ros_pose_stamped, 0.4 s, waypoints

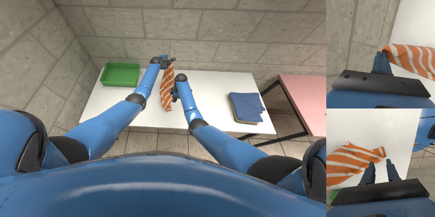R 591 -38 185, 0 11 -99, -99 -10 -2, 34. L 845 33 321, 77 -30 -57, -62 -9 -78, 2. Base. Head 5 62. Camera 95 6 943, 47 4 -88, 9 -100 0
right_pose: {position: {x: 0.5914, y: -0.0381, z: 0.1849}, orientation: {x: -0.741, y: 0.669, z: 0.034, w: 0.041}}
right_gripper: {position: 0.0336}
left_pose: {position: {x: 0.8448, y: 0.0334, z: 0.3215}, orientation: {x: -0.608, y: 0.645, z: -0.419, w: 0.200}}
left_gripper: {position: 0.0022}
base: {forward: 0.0000, left: 0.0000, turn_left: 0.000}
head: {pan: 0.086, tilt: 1.082}

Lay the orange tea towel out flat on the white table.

right_pose: {position: {x: 0.6011, y: -0.0158, z: 0.1819}, orientation: {x: -0.770, y: 0.638, z: 0.000, w: -0.002}}
left_pose: {position: {x: 0.8445, y: 0.0331, z: 0.3218}, orientation: {x: -0.608, y: 0.644, z: -0.419, w: 0.200}}
left_gripper: {position: 0.0028}
base: {forward: 0.0000, left: 0.0001, turn_left: 0.000}
